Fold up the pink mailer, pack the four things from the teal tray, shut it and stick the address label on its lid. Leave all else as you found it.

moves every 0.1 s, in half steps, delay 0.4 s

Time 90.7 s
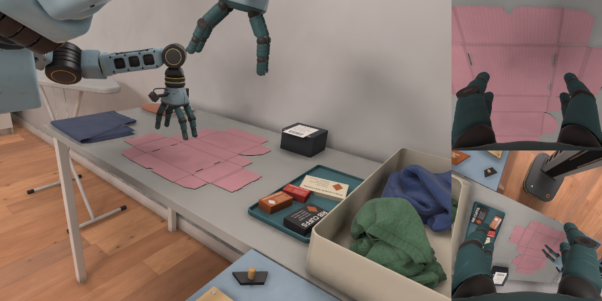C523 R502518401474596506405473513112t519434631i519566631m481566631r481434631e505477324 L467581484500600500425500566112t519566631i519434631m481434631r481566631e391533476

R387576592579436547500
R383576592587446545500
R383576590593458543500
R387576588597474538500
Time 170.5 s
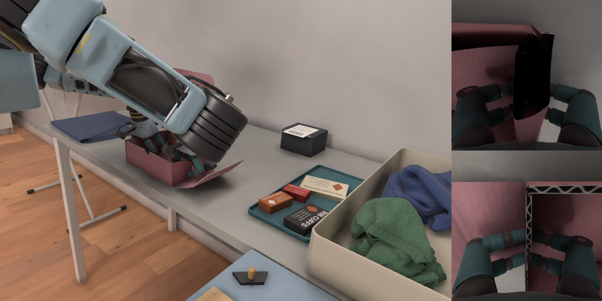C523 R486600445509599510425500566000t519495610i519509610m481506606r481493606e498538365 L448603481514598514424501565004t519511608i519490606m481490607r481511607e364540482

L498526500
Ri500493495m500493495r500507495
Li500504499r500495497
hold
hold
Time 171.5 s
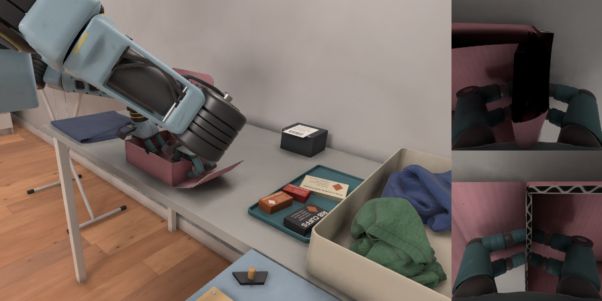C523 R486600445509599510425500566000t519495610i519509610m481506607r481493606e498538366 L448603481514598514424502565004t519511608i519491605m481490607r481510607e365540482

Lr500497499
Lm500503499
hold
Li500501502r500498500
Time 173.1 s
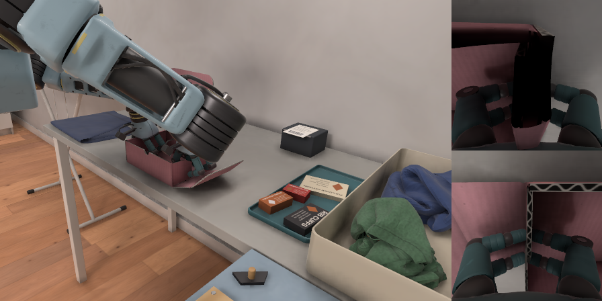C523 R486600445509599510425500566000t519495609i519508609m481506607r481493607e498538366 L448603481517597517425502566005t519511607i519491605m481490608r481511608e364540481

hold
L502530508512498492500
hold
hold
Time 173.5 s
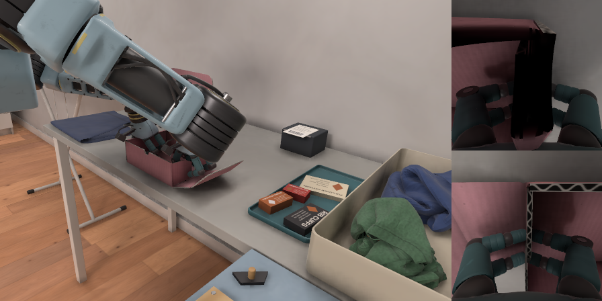C523 R486600445509599510425500566000t519495609i519508609m481506607r481493607e498538366 L449603482520596520425502566005t519512608i519491605m481490608r481512608e363540482

hold
Rt500503498i500496497m500497498r500504498 L500524506t500494496i500506497m500507494r500492494
R500498502498500502500t500501500i500501500m500501500r500500499 L500520506t500490493i500512493m500513489r500486489
R496476498494500504500t500498500i500502500m500502500r500498500 Lt500488490i500515488m500516484r500483484
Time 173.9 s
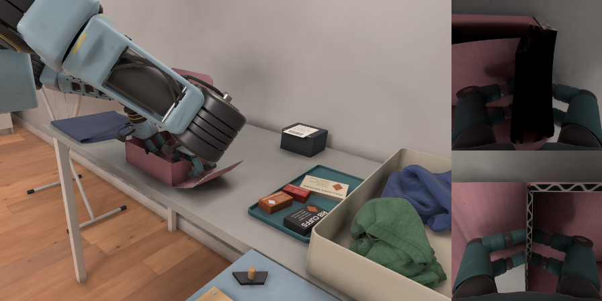C523 R486600445509599510425500566000t519495609i519508609m481506607r481493607e498538366 L449603482520596521425502566005t519512608i519491605m481490608r481512608e363540482

R494448494488502508500t500495500i500504500m500504500r500496500 L500518506m500516485
R492426490486502512500r500496499 Lr500484485
R498416484484502514500t500500499i500500499m500500499r500500499 Lt500489491
R522414470490502512500t500488500i500510500m500511501r500489501
R551416453498502512500t500485500i500513500m500514502r500487503
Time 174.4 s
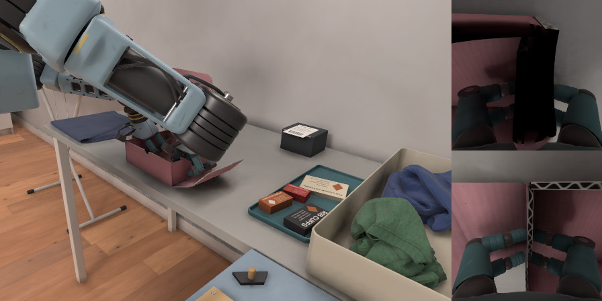C523 R486597444507599508425500566003t519492610i519511610m481509608r481490607e498537366 L449603482520596521425502566003t519511607i519492605m481491608r481510608e363540482

R583440429512500522500t500486500
R605470408527500536500i500506500m500508501
R614496396537500545500
R614512398541500545500
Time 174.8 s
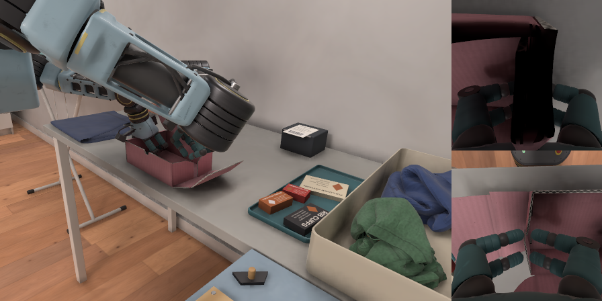C523 R490581439498600503426497567026t519479610i519521610m481519609r481480608e502532364 L449603482520596521425502566003t519511607i519492605m481491608r481510608e363540482

R593542421535500535500r500499500
R565572447524500524500
R536592471514502514500
R516592486508502508500
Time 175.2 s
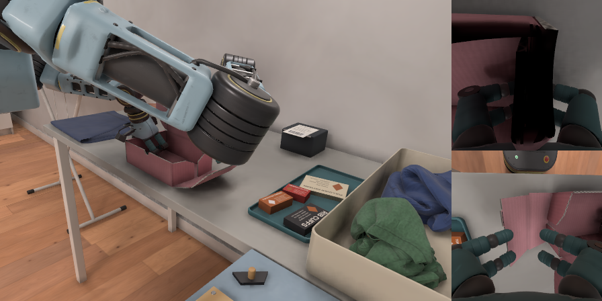C523 R505580424477595520430469564033t519475610i519525610m481525609r481476609e506528338 L449603482520596521425502566003t519511607i519492605m481491608r481510608e363540482

R496564504506500506500e490520506
R480532518508500506500e496512508
R466498531510500510500
R461482533512500514500t500498501i500502501m500502501r500498501
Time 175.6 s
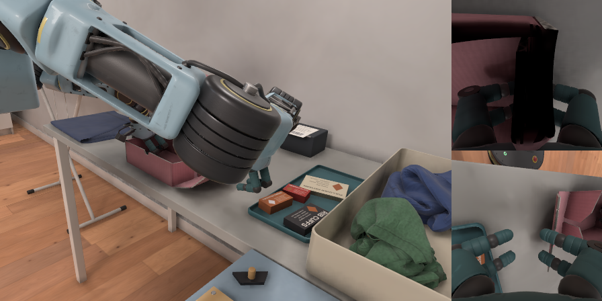C523 R513593417466589531435454560033t519475610i519525610m481525610r481475609e503529331 L449603482520596521425502566003t519511607i519492605m481491608r481510608e363540482

R461472535514500516500i500503502m500502502r500498502
R463470533514500516500t500497502i500505503m500504503r500497503
R466472531514500516500t500494506i500509507m500509507r500494506
R468474528514500516500t500494505i500509507m500509507
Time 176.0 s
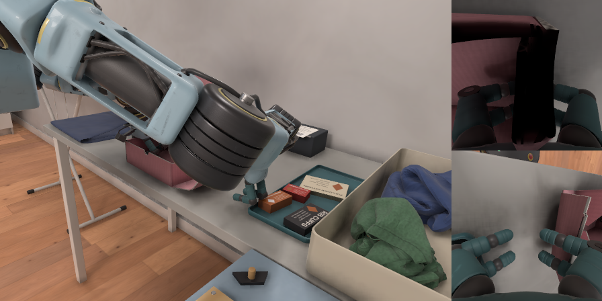C523 R509595421461585536437447557034t519475610i519525610m481525610r481475609e503531332 L449603482520596521425502566003t519511607i519492605m481491608r481510608e363540482

R466476531512500514500i500508505r500496503
R463480535512500514500i500505503m500501501
R457482539510500512500m500498499
R453484543510500510500i500501500
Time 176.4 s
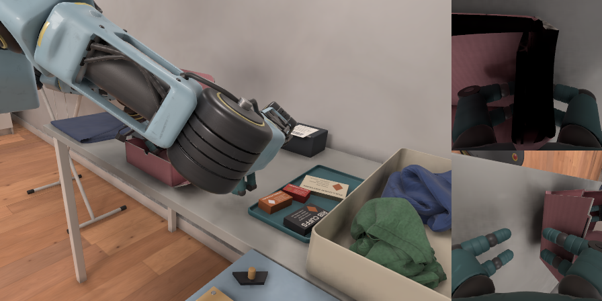C523 R504590426453577543443437552047t519469615i519532616m481532616r481470615e502533333 L449603482520596521425502566003t519511607i519492605m481491608r481510608e363540482

R449486547508500508500m500498499
R447490549i500500499
R445492551502500504500i500500499
R445494551i500499499
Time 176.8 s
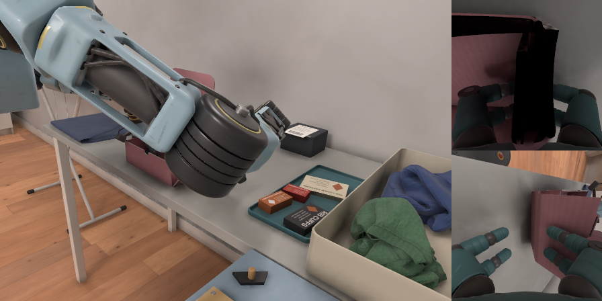C523 R497586432448571548448429548052t519468616i519536618m481533616r481468615e501535335 L449603482520596521425502566003t519511607i519492605m481491608r481510608e363540482

R445496549
R449500547500500498500t500501500r500501500
R461508535488500486500t500503499i500496499m500496499r500505499
R474514522476500472500t500506498i500492498m500493498r500508497
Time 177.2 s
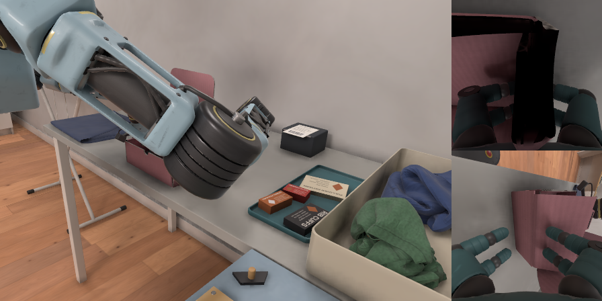C523 R488585440446568549449427546049t519468616i519533616m481532616r481468615e500538340 L449603482520596521425502566003t519511607i519492605m481491608r481510608e363540482

R488518512465500461500t500508497i500487496m500488496r500512495
R494520508461500457500t500507497i500489496
R496522506461500457500t500502499i500498499m500497499r500504499
R496522504461500457500t500499500i500503501m500503501r500500501
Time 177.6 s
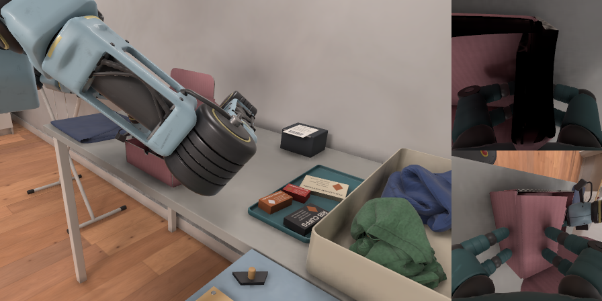C523 R481585446450574545445433550043t519471615i519530615m481529615r481472615e500539346 L449603482520596521425502566003t519511607i519492605m481491608r481510608e363540482

R500524502463500457500t500498501i500505502r500499501
R502526500463500459500i500502501
R506524498469500464500e493488556
R508522494476500472500t500502498i500498498m500498498r500503498e495490544
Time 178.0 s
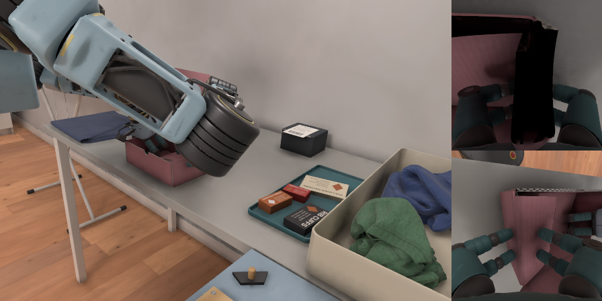C523 R481589446473593525431464563035t519474613i519525614m481524613r481475612e501537356 L449603482520596521425502566003t519511607i519492605m481491608r481510608e363540482

R510526492478500476500
R508532494480500478500
R506534496486500484500t500501499i500498498m500498498r500502498
R506532496t500502498i500497497m500497498r500502498
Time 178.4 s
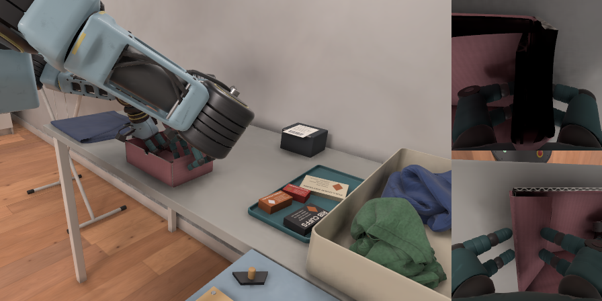C523 R482593446490599510427486567036t519474613i519526614m481526613r481475613e500535365 L449603482520596521425502566003t519511607i519492605m481491608r481510608e363540482

R506526496t500502498m500498498r500502498
R506524494t500502497i500497497m500497497r500502497
R506524494m500498498
R506526494
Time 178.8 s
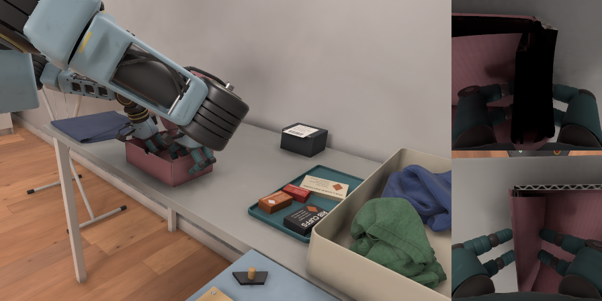C523 R483598444500600501426500567031t519476611i519523611m481523610r481478610e499535370 L449603482520596521425502566003t519511607i519492605m481491608r481510608e363540482

R504520496t500501500m500498500
Rt500501500i500498500m500498500r500501500
Ri500497499m500497499r500502499
Rt500502499i500496499m500496499r500503499
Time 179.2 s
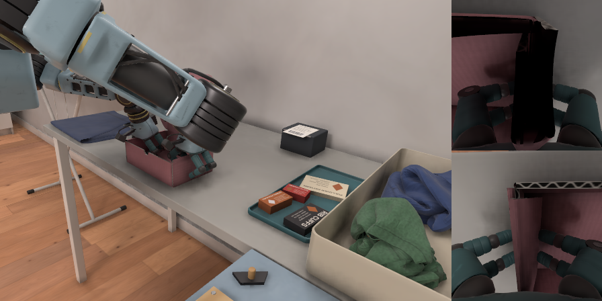C523 R484601444500600500426500567028t519478608i519521608m481521608r481480608e498536370 L449603482520596521425502566003t519511607i519492605m481491608r481510608e363540482

Rt500505498i500493497m500493497r500506497
Rt500505498i500493497m500493497r500506498
Rt500505498i500492497m500492497r500506498
Ri500493497m500493497r500505498
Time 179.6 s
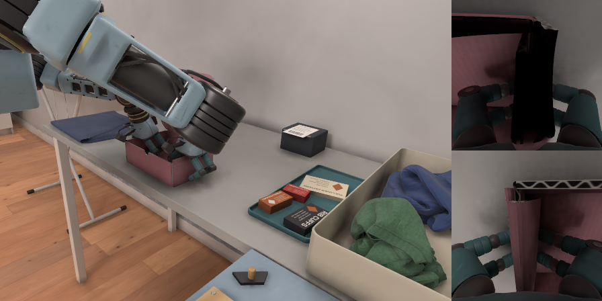C523 R484602444500600500426500567026t519479608i519521607m481520607r481481607e498537370 L449603482520596521425502566003t519511607i519492605m481491608r481510608e363540482

Rt500503498i500493496m500493497
Ri500493496m500493496
Rt500503498i500493496m500493496r500505497
Ri500493496m500492496r500506497
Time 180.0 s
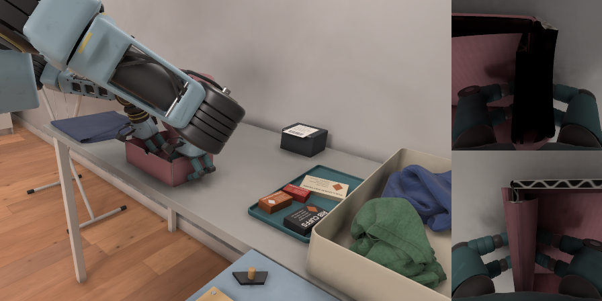C523 R484603444501600500426500567017t519484607i519517607m481517606r481486605e498537370 L449603482520596521425502566003t519511607i519492605m481491608r481510608e363540482

R504500498i500492495m500492495
Rm500492495r500506497
Rt500503497i500492494r500506496
Ri500492494m500491494r500507496
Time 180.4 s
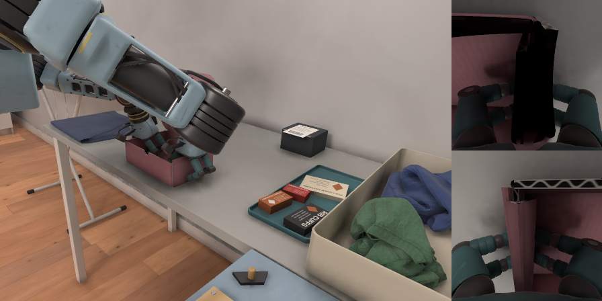C523 R484603444501600500426501567014t519486606i519516607m481516606r481486605e498537370 L449603482520596521425502566003t519511607i519492605m481491608r481510608e363540482

Ri500491494
Rt500503497r500507496
Ri500491493m500491493r500508495
Rt500504496i500491493m500490493
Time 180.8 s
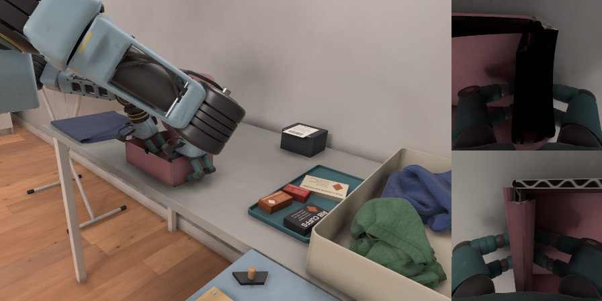C523 R484603444501600500426501567012t519486606i519515606m481515606r481487605e498537370 L449603482521596521425502566003t519511607i519492605m481491608r481510608e363540482

Ri500490492m500490492r500508495
Rm500490492r500509495
Rt500504496i500490492m500490492
Ri500490491m500489491r500509494
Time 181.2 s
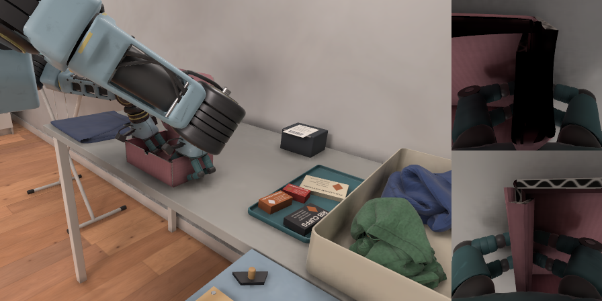C523 R484603444501600500426501567010t519487606i519514606m481514606r481488604e498537370 L449603482521596521425502566003t519511607i519492605m481491608r481510608e363540482

Rt500504495i500489491r500509494
Rt500505495m500489490r500510493
Ri500489490m500489490
hold
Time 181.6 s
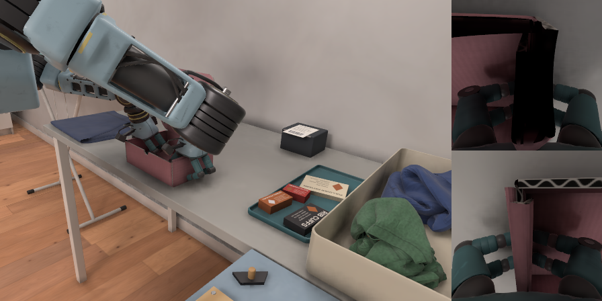C523 R484603444501600500426501567009t519488606i519513606m481513606r481489604e498537370 L449603482521596521425502566003t519511607i519492605m481491608r481510608e363540482

hold
hold
R504498504514500488500r500509494
R510496510528500478500m500489490
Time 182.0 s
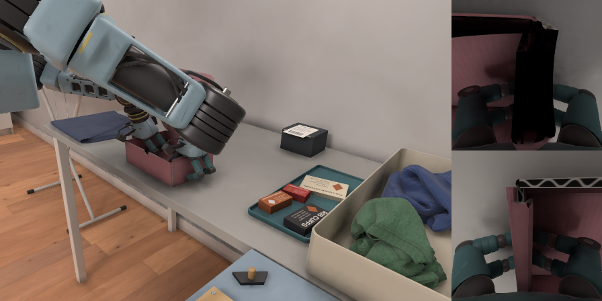C523 R484603443501600500426501567007t519488606i519512606m481512606r481489604e498537370 L449603482521596521425502566003t519511607i519492605m481491608r481510608e363540482

R512498512538500469500
R512500514537500467500i500491491r500509493
R510502510530500476500i500492493
Ri500494495m500492492r500509492
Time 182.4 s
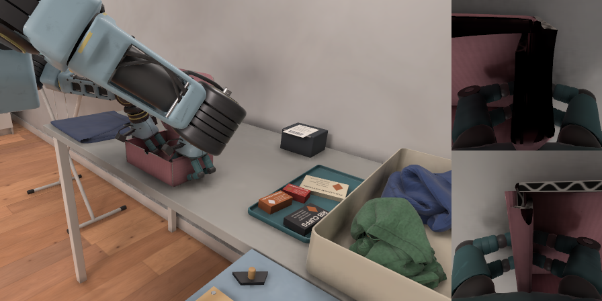C523 R485603444506600506426501568006t519489606i519511605m481511605r481489604e498537368 L449603482521596521425502566003t519511607i519492605m481491608r481510608e363540482

Rt500504495i500494497m500492493
hold
hold
R502512502i500496498m500493494r500508493
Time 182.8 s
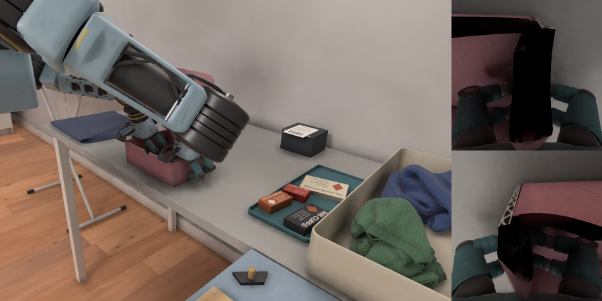C523 R486602446519596520426500568004t519489606i519509603m481510604r481490605e499538363 L449602483521595522424502565003t519511607i519492605m481491607r481510608e363540482

R504518502t500502497i500499499m500496496r500506495
R504522502508498492500t500501498i500501501m500498498r500504496
R502526502t500500498i500502501m500499498r500503496
R502532500t500499499i500500499r500502498
R502534500t500499499i500500499m500500498r500501498
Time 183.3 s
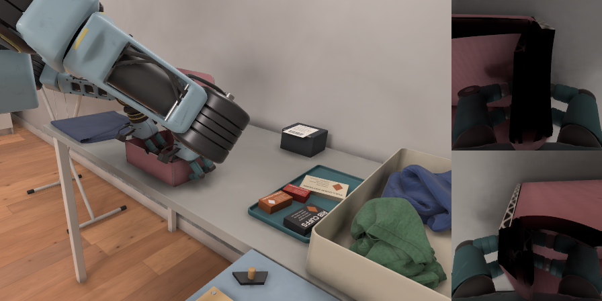C523 R487602446519596521426500568005t519488606i519509604m481510605r481490605e499538363 L449603483521595522424502565003t519511607i519492605m481491608r481510608e363540482

R502532500506500494500t500499499m500500499r500501499
Rt500505498i500496499m500495499r500506499
Rt500505499i500496500m500495500r500506500
Ri500497500m500496500
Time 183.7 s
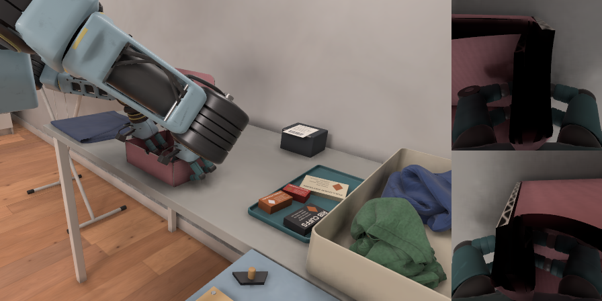C523 R487603446520596522426500567008t519486606i519511604m481511604r481489604e499538363 L449603483520596521424502565003t519511607i519492605m481491608r481510608e363540482

Rr500505499
hold
R502524498 L502514504
R502510498 L502506504
R502504498t500501500i500499500m500499500r500502500 L502502504t500494496i500508495m500509493r500491493
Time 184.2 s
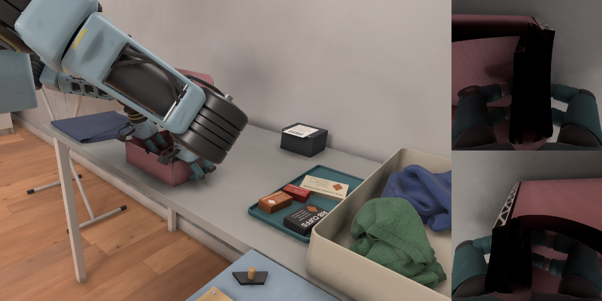C523 R487603447520596522426500568005t519488607i519509605m481510605r481489605e499538363 L449603483520596521424502565003t519511607i519492605m481491608r481510608e363540482

R502504500t500500499i500500499m500500499r500500499 Lt500501500i500500499m500500499r500500499
R500504500t500498500i500502500m500502500r500498500 L500502504t500502500i500498500m500498500r500502500
Rt500496500i500504500m500504500r500496500 Lt500504499i500496499m500496499r500504499
Rt500489501i500511501m500511501r500490501 Lt500510500i500490501m500489500r500511500
Rt500487504i500514505m500514504r500486505 Lt500515503i500483504m500483502r500516502
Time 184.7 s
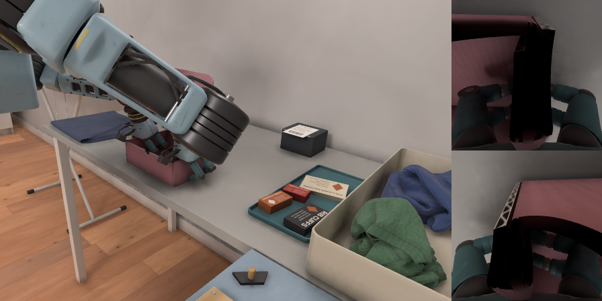C523 R487602446521595522426500568006t519488607i519510605m481510606r481489605e499538363 L449602483520595522424501565004t519511608i519491606m481491608r481510608e363540482

Rt500491503r500489504 Lt500511503i500486504m500486502r500512502
Ri500509505m500507503r500494503 L498506498i500490504m500493502
Rt500498501i500509505m500503502r500497502 Li500492504r500502501
Rt500497502i500510506 Lt500501501i500493504
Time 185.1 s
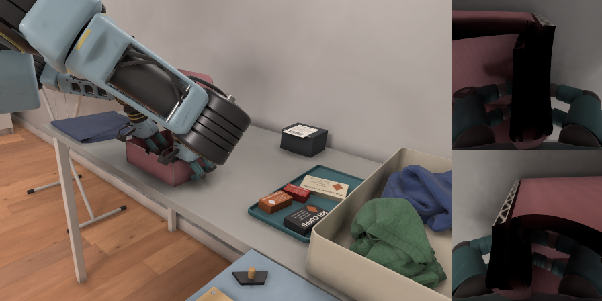C523 R487602447521595523426500568019t519481608i519516606m481517606r481482606e499538362 L449602483522595524424501565018t519518608i519485607m481483608r481517608e362540482

Ri500512506m500501501r500499501 Li500492505
Rt500497502i500512507 Lt500501501i500491505
Ri500513506 Li500491505
Ri500513507 Lt500501501i500490505
R496490496494500502500i500514507 L496488496498500504500i500490506
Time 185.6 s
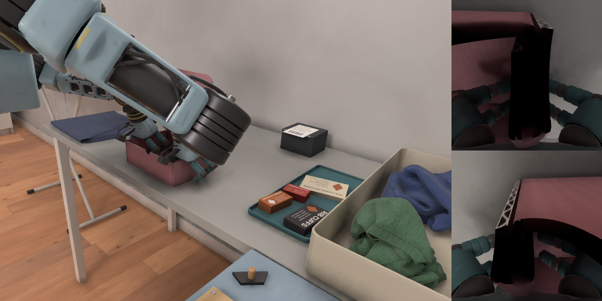C523 R487602447522595524426500567032t519474611i519522608m481526611r481474611e499538362 L449602483523594524424501565034t519526611i519476608m481474611r481526611e362540482

R492450492484500512500i500514507 L490450488488500514500i500490506
R488400488472500522500i500513506 L482406482476500522500i500491505
R486352482463498533500t500501499i500502500 L474366476466502531500i500499499
R513352464465512535500t500489510i500511510m500514514r500486514e526440522 L450360483467502533500t500500499i500503497
R567388439476540526500t500478518i500520515m500525520r500475520e534448475 L418380499474502526500
R619434418488568516500t500473517i500523514m500528517r500472517 L384408520484502516500i500502498
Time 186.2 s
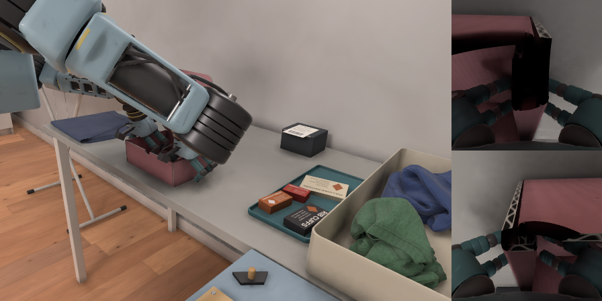C523 R487598446518597519426500567042t519472612i519531614m481526611r481474611e501535364 L448598482519596521424501565041t519527611i519470614m481474611r481526611e363538483

R649464408494584508500i500516508r500481509 L361432534
R661478403496588502500 L347446542496502506500
R665482403498590500500 L341456546
R663486403498588498500 L341458548
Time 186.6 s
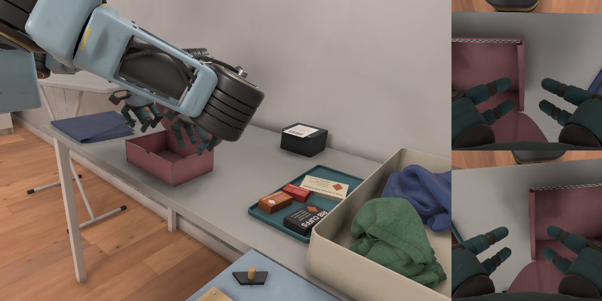C523 R495575437501600502440499580080t519452628i519548628m481547628r481453628e506527361 L436575481503600503425500566037t519526611i519473611m481474611r481526611e359531488

R659486408500584498500 L345458548
R641488418500574498500 L359462544
R613490432500560498500 L381468536
R575494453500542498500 L416476523
